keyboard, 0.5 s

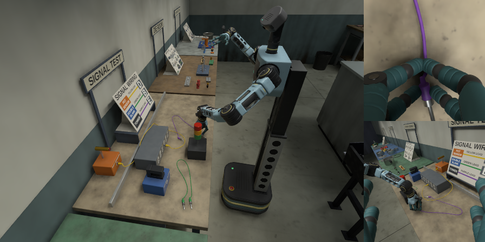R 282 431 1643, -58 16 -80, -77 21 60, 112, tips 19 -66 131, 19 66 131, -19 66 131, -19 -66 131. L 114 948 1155, -6 99 14, 93 0 37, 0, tips 18 3 130, 19 -7 130, -19 -11 130, -19 14 130. Base. Camera 973, -1 59 81, 100 3 0

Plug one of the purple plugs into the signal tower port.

L> d22 r29 s17 e15
